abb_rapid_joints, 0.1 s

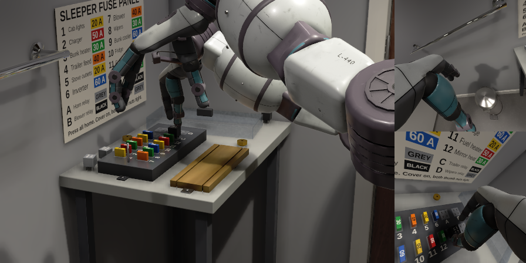R joints 33 2 23 91 -35 -89 38, 678 -519 911, -1 -1 -100, 34 -94 0, 22, tips 21 28 153, 22 87 155, 9 54 92. L joints 68 28 -61 109 34 -95 62, 681 5 1101, 0 0 -100, -100 0 0, 119, tips 21 13 152, 30 -130 154, 6 -130 154. Torso joints 569. Base. Camera 625 1117 1408, 0 -95 -31, -100 1 -1
T_ROB_R: MoveAbsJ [33.3,2.3,22.6,91.2,-34.6,-88.5,38.4], vmax, fine, tool0;
T_ROB_R: g_MoveTo 21.7;
T_ROB_R: Set_thumb [21.4,28.5,153.2];
T_ROB_R: Set_index [22.2,87.2,154.7];
T_ROB_R: Set_middle [8.9,54.1,92.3];
T_ROB_L: MoveAbsJ [67.6,28.1,-61.2,108.8,34.3,-94.9,62.5], vmax, fine, tool0;
T_ROB_L: g_MoveTo 119.0;
T_ROB_L: Set_thumb [21.3,13.5,151.9];
T_ROB_L: Set_index [30.0,-129.6,153.6];
T_ROB_L: Set_middle [5.8,-130.1,154.5];
Set_torso [568.6];
Set_base [0.0,0.0,0.0];

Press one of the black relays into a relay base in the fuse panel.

T_ROB_R: MoveAbsJ [28.6,7.5,22.9,95.3,-12.1,-82.7,14.3], vmax, fine, tool0;
T_ROB_R: g_MoveTo 21.8;
T_ROB_R: Set_thumb [21.5,28.6,153.3];
T_ROB_R: Set_index [22.4,87.4,154.7];
T_ROB_R: Set_middle [8.9,54.7,92.0];
T_ROB_L: MoveAbsJ [67.5,28.1,-61.3,108.6,34.3,-94.8,62.5], vmax, fine, tool0;
Set_base [0.0,-0.1,0.0];
